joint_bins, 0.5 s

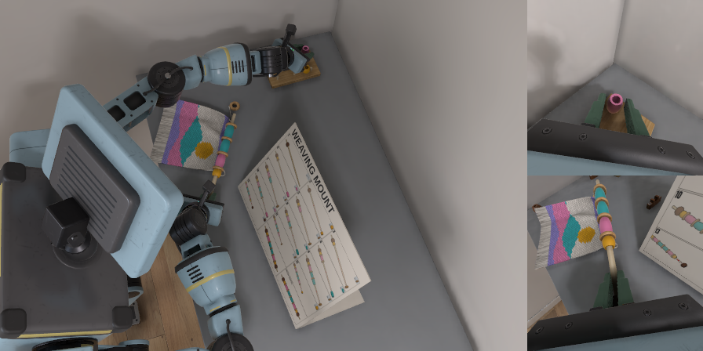R joints 109 3 -86 109 -133 64 44, 417 194 45, 30 64 -71, 91 -42 1, 10. L joints 120 42 -105 34 -120 34 53, 776 633 38, 66 50 -57, 59 -81 -2, 33. Torso joints 307. Base. Camera 407 -418 1440, 11 42 -90, 98 -18 3

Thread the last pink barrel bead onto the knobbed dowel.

128 128 128 128 128 128 128 0 128 128 128 128 128 128 128 1 128 128 128 128
